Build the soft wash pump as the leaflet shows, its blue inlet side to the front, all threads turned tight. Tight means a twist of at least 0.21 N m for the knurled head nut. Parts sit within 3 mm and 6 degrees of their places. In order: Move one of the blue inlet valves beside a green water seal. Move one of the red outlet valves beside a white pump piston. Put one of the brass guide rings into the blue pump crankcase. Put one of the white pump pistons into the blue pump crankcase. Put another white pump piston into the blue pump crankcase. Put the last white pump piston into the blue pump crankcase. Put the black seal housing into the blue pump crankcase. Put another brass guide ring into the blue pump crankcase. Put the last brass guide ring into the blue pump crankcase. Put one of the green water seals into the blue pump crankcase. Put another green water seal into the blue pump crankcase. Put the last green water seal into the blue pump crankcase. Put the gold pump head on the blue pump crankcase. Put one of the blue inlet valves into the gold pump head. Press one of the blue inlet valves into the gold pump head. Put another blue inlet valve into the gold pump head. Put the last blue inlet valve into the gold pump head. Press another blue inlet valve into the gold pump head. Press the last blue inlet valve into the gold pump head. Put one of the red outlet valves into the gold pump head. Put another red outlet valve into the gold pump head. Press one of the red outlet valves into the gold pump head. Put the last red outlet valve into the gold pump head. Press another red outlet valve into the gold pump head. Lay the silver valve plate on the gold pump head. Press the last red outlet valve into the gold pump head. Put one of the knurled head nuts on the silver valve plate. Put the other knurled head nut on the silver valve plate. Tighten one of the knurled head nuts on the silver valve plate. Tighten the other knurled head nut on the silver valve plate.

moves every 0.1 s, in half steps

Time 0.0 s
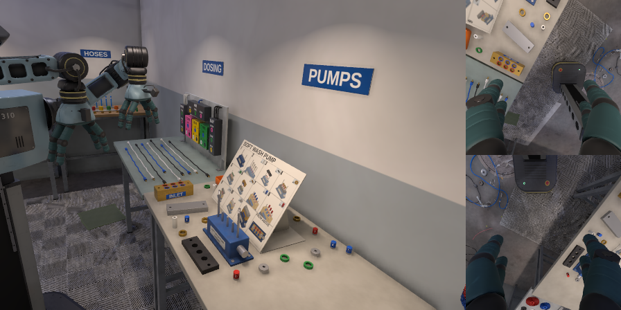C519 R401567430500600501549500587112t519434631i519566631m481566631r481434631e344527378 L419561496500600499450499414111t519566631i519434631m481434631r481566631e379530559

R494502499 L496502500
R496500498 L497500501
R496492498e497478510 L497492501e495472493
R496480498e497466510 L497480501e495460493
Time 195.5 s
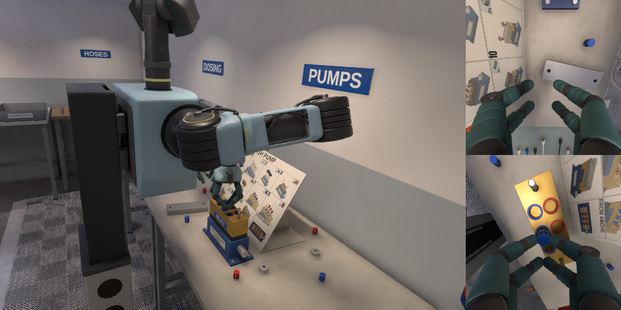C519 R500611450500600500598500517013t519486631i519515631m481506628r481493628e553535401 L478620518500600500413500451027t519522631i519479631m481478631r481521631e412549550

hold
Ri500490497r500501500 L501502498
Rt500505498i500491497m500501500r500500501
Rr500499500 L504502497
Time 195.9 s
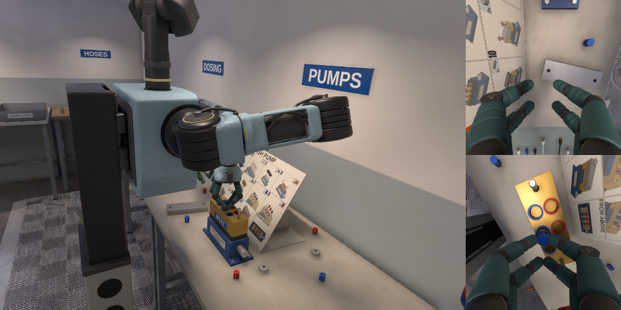C519 R500611450500600500598500517013t519485631i519515631m481507628r481493628e553535401 L478620518500600500413500451027t519522631i519478631m481478631r481521631e412549550

R502504496t500504499i500492497r500499500 L505502496
Rm500501500r500499500
Rt500505499i500491497m500499500r500501500
R499504497t500506498
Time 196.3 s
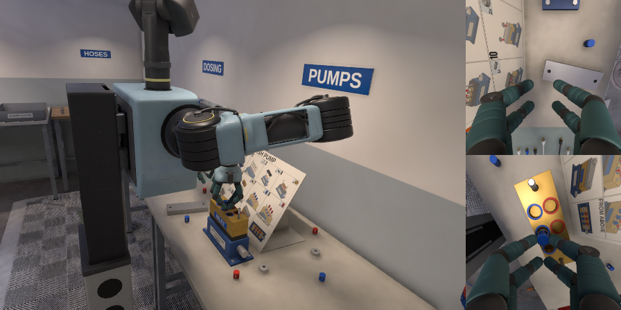C519 R500611450500600500598500517013t519485631i519515631m481508628r481492628e553535401 L478620518500600500413500451027t519522631i519478631m481478631r481521631e412549550

hold
Rt500505498i500492497m500501500r500499500
Rt500504499i500494498m500502501r500498501
R498504499t500503499m500503501r500497501
R497504501
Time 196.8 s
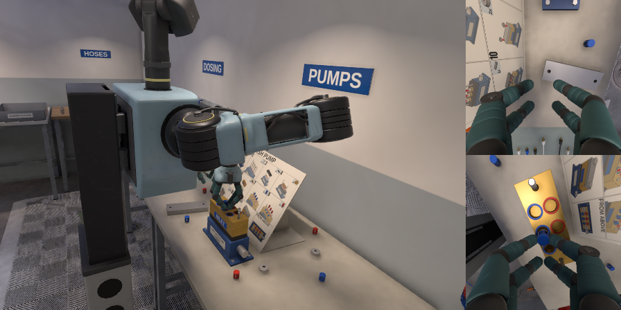C519 R500611450500600500598500517014t519485631i519515631m481509629r481491629e553535401 L478620518500600500413500451027t519522631i519478631m481478631r481521631e412549550

hold
R499506502
R500508500t500505499i500493498m500499500r500501500
R498510499t500508497i500488495m500494497r500506497
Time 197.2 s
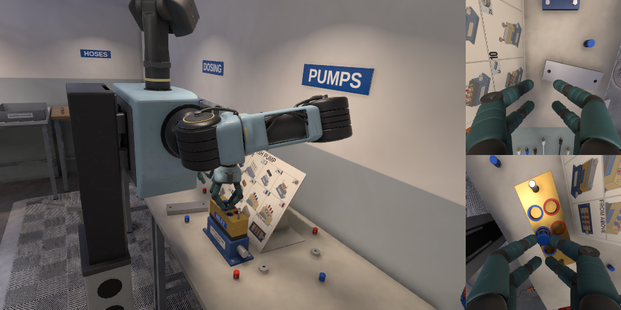C519 R500612451500600500598500517014t519485631i519515631m481510629r481490629e553536401 L478620518500600500413500451027t519522631i519478631m481478631r481521631e412549550

R499512497t500517492i500474486m500480489r500520489
R499512497t500527484i500461473m500468477r500532477
Rt500529482i500457468m500468475r500532475
Rt500529482i500456466m500468474r500532474
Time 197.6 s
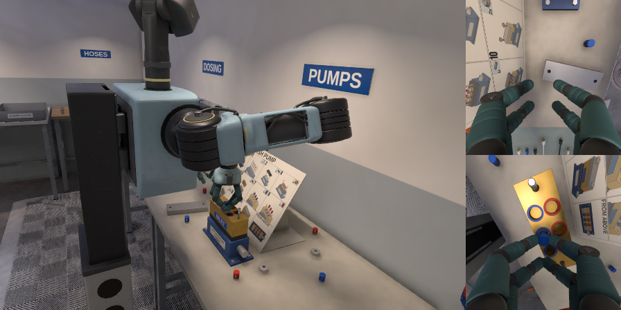C519 R500613451500600500598500517010t519487630i519514631m481505627r481495627e553536402 L478620518500600500413500451027t519522631i519478631m481478631r481521631e412549550

Rm500468474
Rr500532474
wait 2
R500510500
R500516500
R498522499
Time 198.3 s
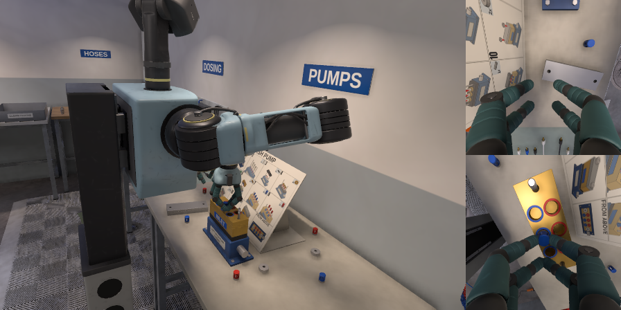C519 R500613451500600500598500517010t519488629i519514631m481505627r481495627e553536402 L478620518500600500413500451027t519522631i519478631m481478631r481521631e412549550

R499528497
R499528497
hold
hold
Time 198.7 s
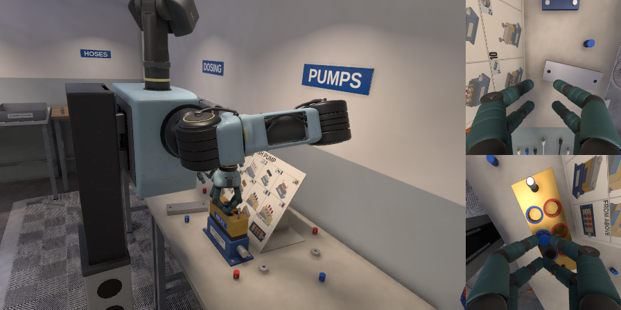C519 R500615451500600501598500517010t519488629i519514631m481505627r481495627e553538402 L478620518500600500413500451027t519522631i519478631m481478631r481521631e413549550

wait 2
R499508497t500515494i500474487m500482489r500518489
R499502497t501500500i500500499m500501500r500501500
R499498497t500498500i500502500m500502500r500498500
R499494497t500497500i500503500m500503500r500497500
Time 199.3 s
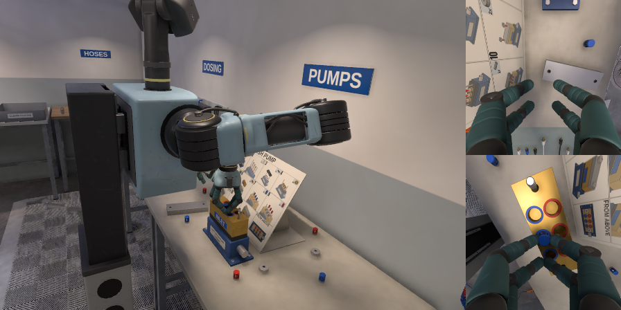C519 R500615451500600501598500517014t519486630i519517631m481507628r481494628e553538402 L478620518500600500413500451027t519522631i519478631m481478631r481521631e412549550

R499484497
R495474497
R480476496m500504501r500496501
R465484493t500499501i500501500m500507502r500493502 L499502497
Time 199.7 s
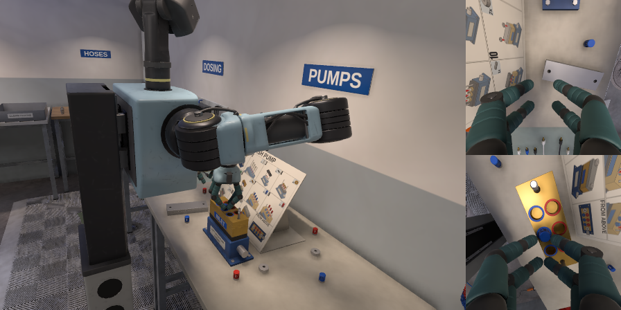C519 R499611451500600500598500517018t519484630i519518631m481509628r481491628e552536402 L478620518500600500413500451027t519522631i519478631m481478631r481521631e412549550

R470496493t500498501m500508503r500492503
R484502496t500497501m500507502r500493502
R495508497m500505502r500495502
R499510497
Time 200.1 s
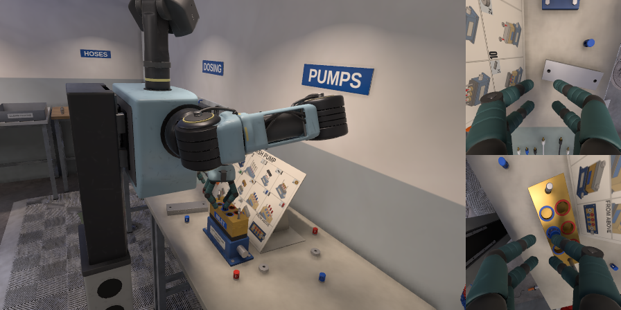C519 R495610450500600500598500517021t519482631i519519631m481517630r481483630e552535404 L478620518500600500413500451027t519522631i519478631m481478631r481521631e412549550

R499514497m500502501r500498501
R499516497
R499518497m500501500r500499500
R497520496r500499500
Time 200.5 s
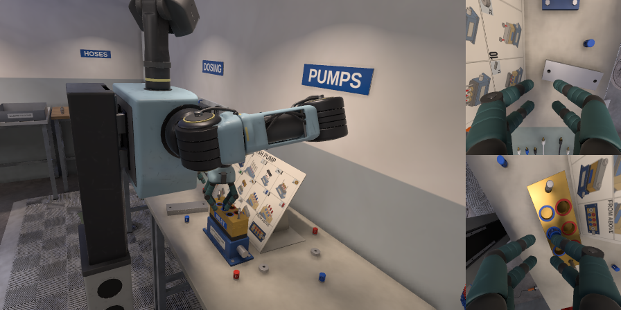C519 R495612450500600500598500517021t519481631i519519630m481518631r481482631e552536405 L478620518500600500413500451027t519522631i519478631m481478631r481521631e412549550

R497524496
R497528496
hold
R499522497i500505503
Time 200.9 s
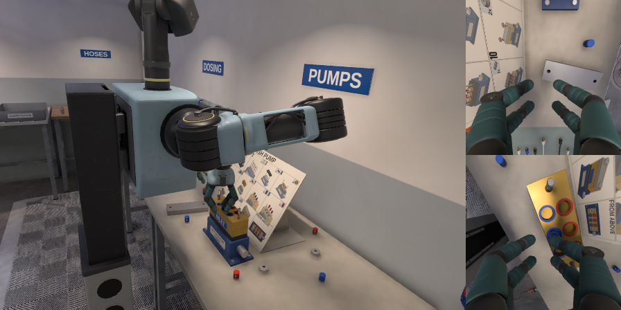C519 R495613450501600501599499517017t519481631i519515628m481519631r481481631e552537405 L478620518500600500413500451027t519522631i519478631m481478631r481521631e412549550

R499520497i500507505
Ri500509505
R498508495i500510506
R498498495i500511506
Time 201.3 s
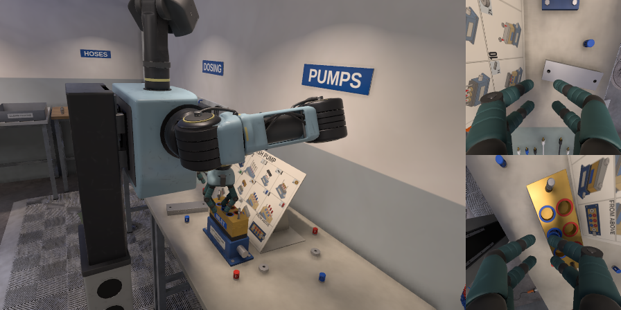C519 R495613450501600502598499517017t519481631i519514629m481519631r481481631e552537405 L478620518500600500413500451027t519522631i519478631m481478631r481521631e412549550

R498492495i500512506
R504488497i500512505
R518490500i500511504
R532494504
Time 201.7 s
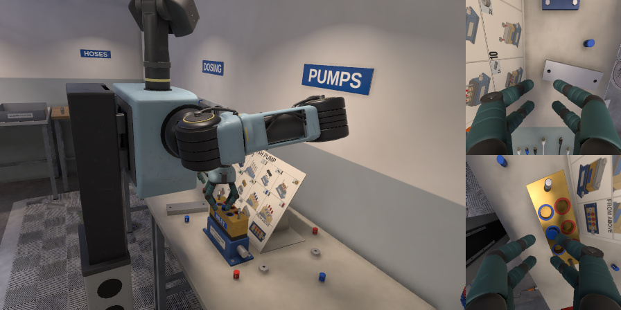C519 R497611450500600500598500517028t519481631i519526634m481519631r481481631e552536404 L478620518500600500413500451027t519522631i519478631m481478631r481521631e412549550

R529498504i500497498
Ri500494497
Ri500493497
R501502498i500496498
hold
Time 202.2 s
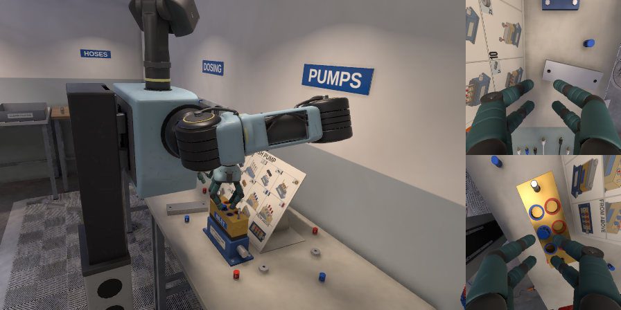C519 R500611450500600500598500517022t519481631i519520632m481519631r481481631e553536401 L478620518500600500413500451027t519522631i519478631m481478631r481521631e412549550

hold
R496506498
R489508499
R474506498
R463502494
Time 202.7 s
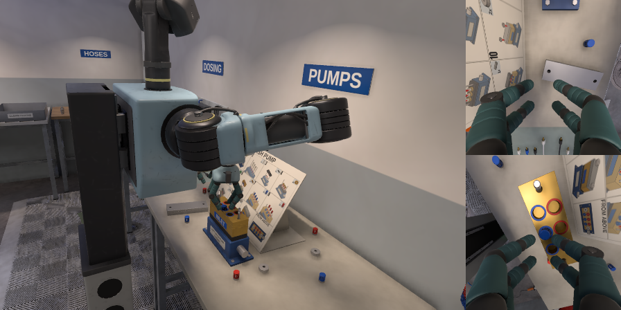C519 R498611450500600500598500517022t519481631i519519631m481519631r481481631e552536402 L478620518500600500413500451027t519522631i519478631m481478631r481521631e412549550

R469500495
R484504496
R495508497
R499510497
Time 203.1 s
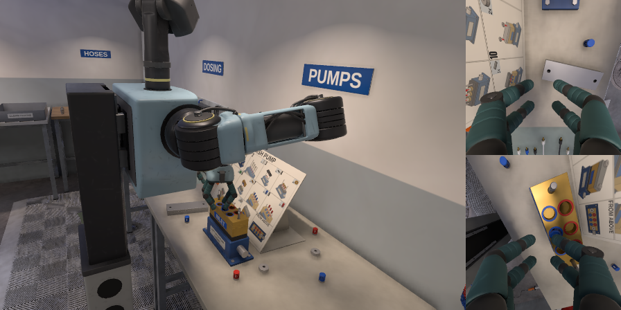C519 R494611450500600500598500517022t519481631i519519631m481519631r481481631e551536405 L478620518500600500413500451027t519522631i519478631m481478631r481521631e412549550

R502514496
R504516497
R504520497
R504520497
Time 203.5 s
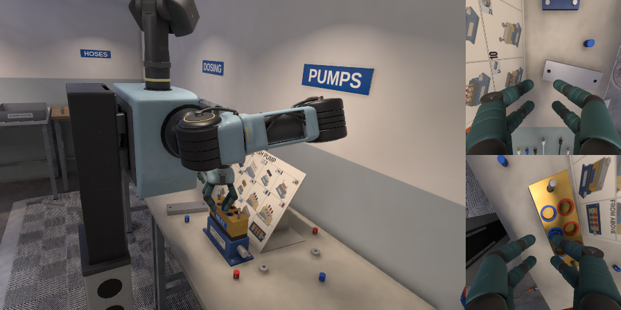C519 R495613450500600500598500517021t519481631i519518631m481519631r481481631e551537405 L478620518500600500413500451027t519522631i519478631m481478631r481521631e412549550

R504524497
R504526497
R502526496
R499526497i500505504
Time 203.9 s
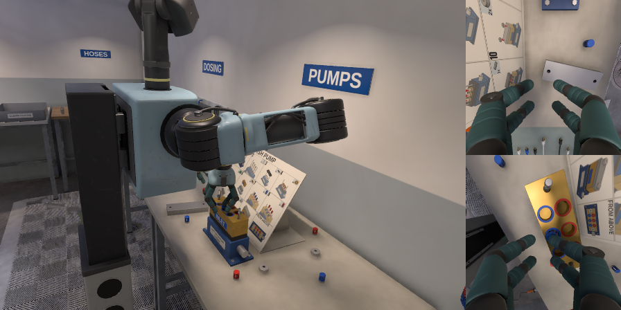C519 R496614450501600502599499517017t519481631i519515627m481519631r481481631e552537405 L478620518500600500413500451027t519522631i519478631m481478631r481521631e412548550

R497526496
R496524495i500508506
R496512495i500509507
R496498495i500510507
R497490496i500511507
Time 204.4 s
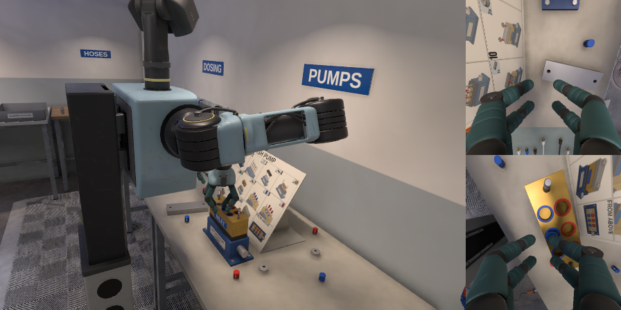C519 R496613450501600502599499517018t519481631i519515630m481519631r481481631e552537404 L478620518500600500413500451027t519522631i519478631m481478631r481521631e412549550

R501488498i500511505
R518490500i500510504e502470479
R530494503i500505501
R529498502i500497498
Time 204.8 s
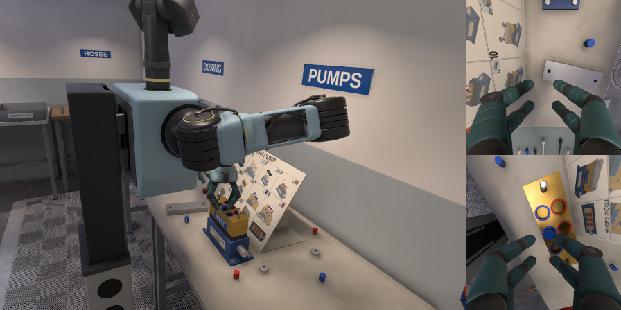C519 R498611450500600500598500517028t519481631i519526635m481519631r481481631e552535402 L478620518500600500413500451027t519522631i519478631m481478631r481521631e412548550

Ri500494496
Ri500494497
hold
hold
R496508498
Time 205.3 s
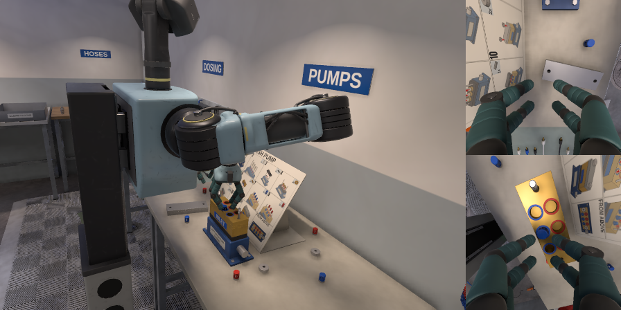C519 R500611450500600500598500517022t519481631i519520631m481519631r481481631e553535401 L478620518500600500413500451027t519522631i519478631m481478631r481521631e412548550

R488510496
R473508495
R462504491
R468502492
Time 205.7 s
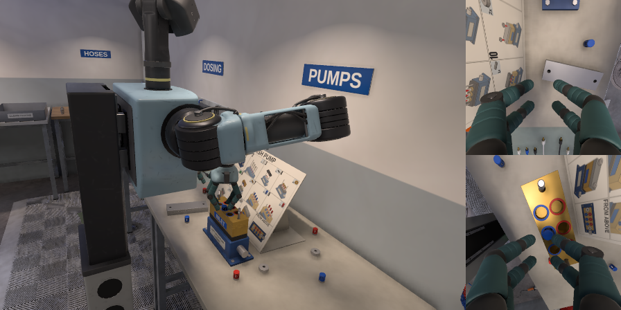C519 R497611450500600500598500517022t519481631i519519631m481519631r481481631e552535404 L478620518500600500413500451027t519522631i519478631m481478631r481521631e412548550

R482504495
R496508498
R501512498
R503514499
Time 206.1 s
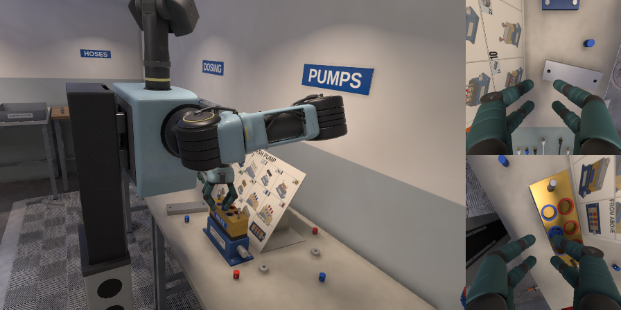C519 R495612450500600500598500517022t519481631i519519631m481519631r481481631e551536405 L478620518500600500413500451027t519522631i519478631m481478631r481521631e412548550

R503516499
R503518499
R503522499
R501526498
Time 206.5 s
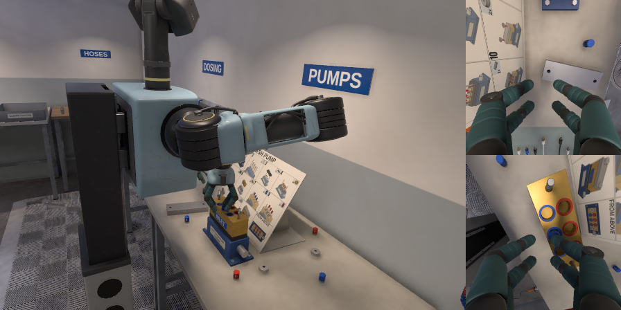C519 R495613450500600501599499517020t519481631i519518630m481519631r481481631e551536405 L478620518500600500413500451027t519522631i519478631m481478631r481521631e412548550

R501528498
R501528498i500503503
R498528499i500504504
R496528498i500506505
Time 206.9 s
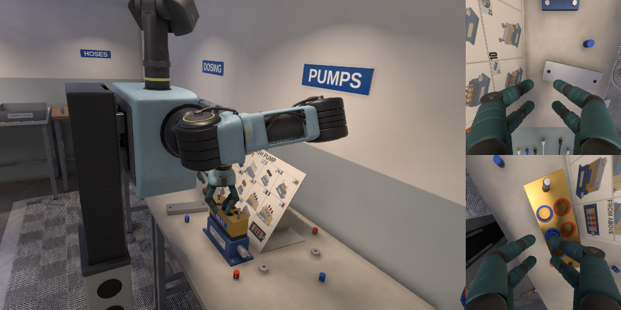C519 R496614450501600502599498517017t519481631i519515627m481519631r481481631e552536405 L478620518500600500413500451027t519522631i519478631m481478631r481521631e412548550

R495526497i500507506
R495512497i500508507
R495498497i500509507
R496490498i500510507
R501488498
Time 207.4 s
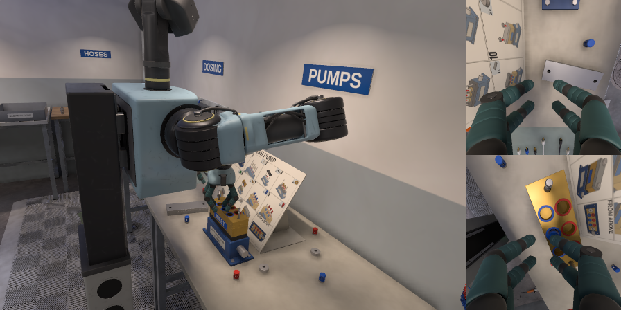C519 R495613450501600501599499517020t519481631i519518632m481519631r481481631e552536405 L478620518500600500413500451027t519522631i519478631m481478631r481521631e412549550

R518490500i500509504
R530494503i500503501
R529498502i500497497
R518500500i500494496
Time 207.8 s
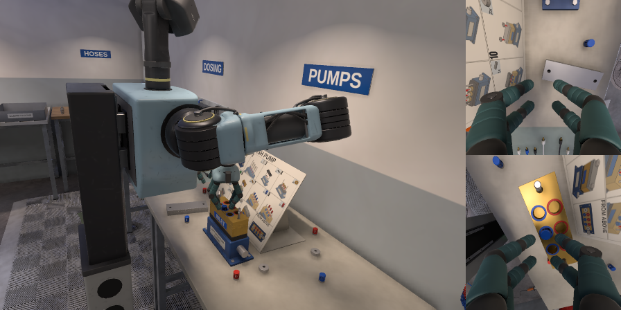C519 R499611451500600500598500517027t519481631i519524634m481519631r481481631e553535401 L478620518500600500413500451027t519522631i519478631m481478631r481521631e412548550

hold
hold
hold
hold
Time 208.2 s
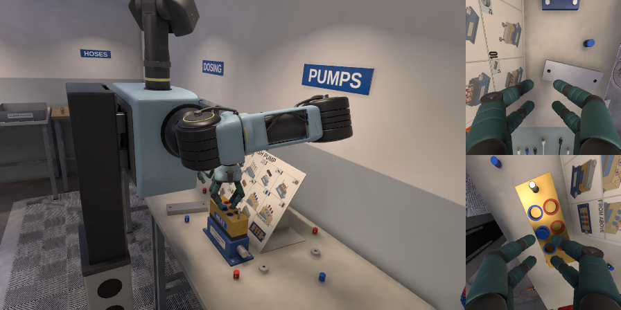C519 R500611451500600500598500517021t519481631i519519631m481519631r481481631e553535401 L478620518500600500413500451027t519522631i519478631m481478631r481521631e412548550

R504484493
R513466484t500497500i500503500m500503500r500497500
R538454463
R562456440
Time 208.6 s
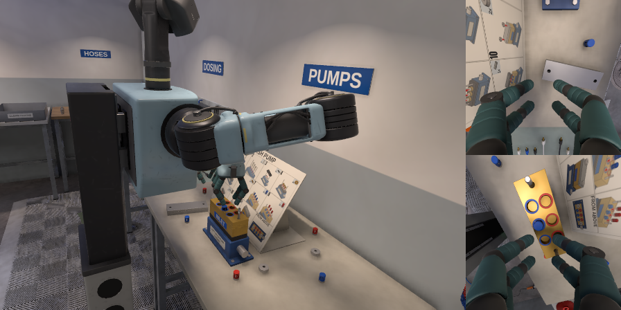C519 R504605448500600500598500517026t519479631i519521631m481521631r481479631e554533396 L478620518500600500413500451027t519522631i519478631m481478631r481521631e412548550

R585474425
R599498421
R603528426e489508360
R599550433e482514377
